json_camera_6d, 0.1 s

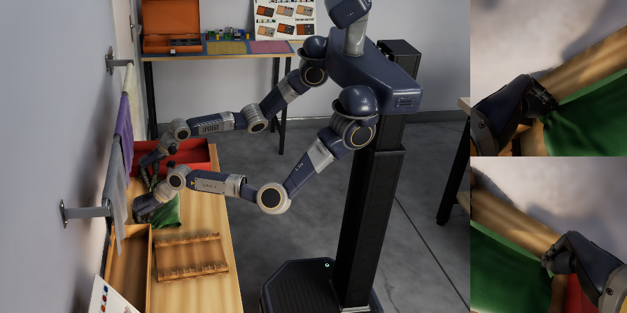R -320 100 1757, -5 92 40, -99 1 -14, 0, tips 15 39 126, 22 50 126, 3 48 126, -13 47 121, -28 49 110. L -301 209 1584, -8 75 66, 99 0 13, 0, tips 14 -40 125, 22 -51 126, 4 -50 125, -12 -47 122, -28 -49 109. Base. Camera 1057, 1 -84 -54
{"right": {"position": [-0.320, 0.100, 1.757], "rotation": [0.129, 0.400, -0.907, -0.990, 0.006, -0.138], "gripper": 0.000, "thumb": [0.015, 0.039, 0.126], "index": [0.022, 0.050, 0.126], "middle": [0.003, 0.048, 0.126], "ring": [-0.013, 0.047, 0.121], "little": [-0.028, 0.049, 0.110]}, "left": {"position": [-0.301, 0.209, 1.584], "rotation": [-0.099, -0.664, 0.741, 0.992, -0.004, 0.129], "gripper": 0.000, "thumb": [0.014, -0.040, 0.125], "index": [0.022, -0.051, 0.126], "middle": [0.004, -0.050, 0.125], "ring": [-0.012, -0.047, 0.122], "little": [-0.028, -0.049, 0.109]}, "base": [0.000, 0.000, 0.000]}

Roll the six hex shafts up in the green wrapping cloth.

{"right": {"position": [-0.322, 0.101, 1.757], "rotation": [0.129, 0.400, -0.907, -0.990, 0.003, -0.139], "gripper": 0.000, "thumb": [0.016, 0.051, 0.122], "index": [0.021, 0.043, 0.123], "middle": [0.004, 0.045, 0.124], "ring": [-0.013, 0.048, 0.121], "little": [-0.028, 0.049, 0.110]}, "left": {"position": [-0.302, 0.210, 1.584], "rotation": [-0.099, -0.664, 0.741, 0.992, -0.003, 0.130], "gripper": 0.000, "thumb": [0.015, -0.051, 0.122], "index": [0.021, -0.042, 0.123], "middle": [0.004, -0.047, 0.124], "ring": [-0.012, -0.048, 0.122], "little": [-0.028, -0.050, 0.109]}, "base": [0.000, 0.000, 0.000]}
